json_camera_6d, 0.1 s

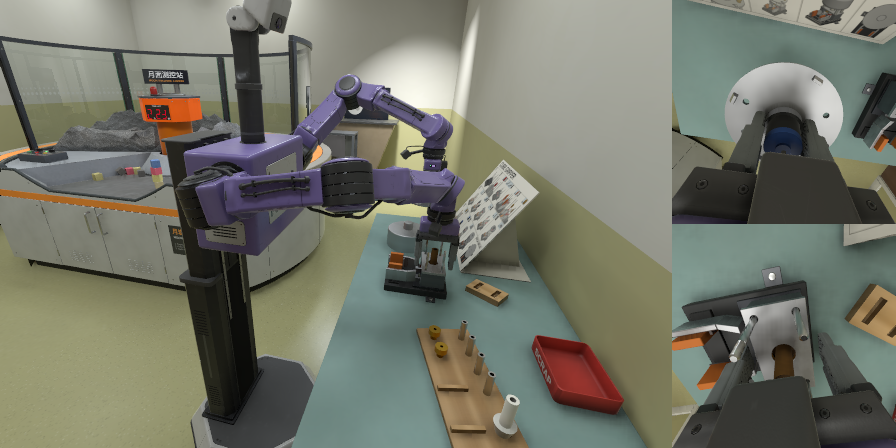R 264 103 871, -1 92 39, 97 11 -22, 76. L 304 -97 1067, -2 92 40, -24 38 -89, 43. Base. Camera 507, 2 -92 -40
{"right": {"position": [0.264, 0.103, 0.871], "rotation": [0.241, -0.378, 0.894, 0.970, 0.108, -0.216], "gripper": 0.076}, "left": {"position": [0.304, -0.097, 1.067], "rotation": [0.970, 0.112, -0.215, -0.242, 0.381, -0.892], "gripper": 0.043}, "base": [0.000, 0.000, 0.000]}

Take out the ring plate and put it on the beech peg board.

{"right": {"position": [0.264, 0.103, 0.871], "rotation": [0.242, -0.378, 0.894, 0.970, 0.108, -0.217], "gripper": 0.036}, "left": {"position": [0.304, -0.098, 1.066], "rotation": [0.970, 0.112, -0.216, -0.242, 0.381, -0.892], "gripper": 0.033}, "base": [0.000, 0.000, 0.000]}
